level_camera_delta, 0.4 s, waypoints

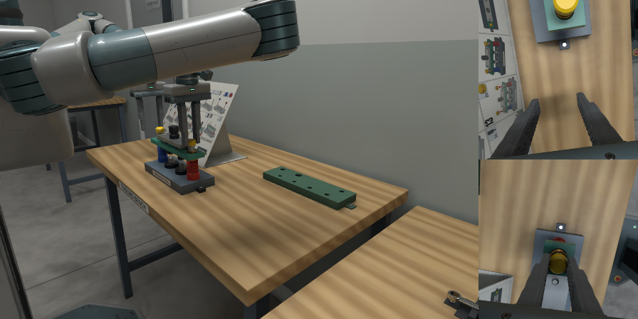R -146 244 877, 1 100 1, -77 1 -64, 28. L -343 266 1163, 0 100 0, -78 0 -63, 60. Base. Camera 399, 0 33 94, 100 0 0

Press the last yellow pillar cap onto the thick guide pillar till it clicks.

R500501499499501500513 L501500500500500500500 B500500500
